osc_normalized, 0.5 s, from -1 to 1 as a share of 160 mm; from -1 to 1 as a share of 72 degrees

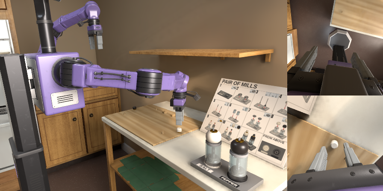R 547 -331 73, -1 0 -100, -82 -57 1, 46. L 351 151 456, 0 0 -100, 0 -100 0, 94. Base. Camera -198 -1058 475, 57 79 -24, 80 -60 -5

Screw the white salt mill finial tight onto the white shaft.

[0.005, 0.019, -0.022, -0.002, -0.003, 0.000, 0.03, 0.000, 0.000, 0.000, 0.000, 0.000, 0.000, -1.00, 0.000, 0.000, 0.000]
